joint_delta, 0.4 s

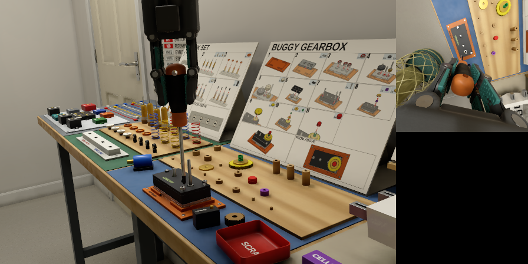R joints 95 43 89 113 -86 -90 -146, 674 -112 204, 0 1 -100, 58 -81 0, 30. Torso joints 708. Camera 213 -556 291, 73 64 -24, 65 -76 -6

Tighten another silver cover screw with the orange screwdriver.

R489500505499492500495491
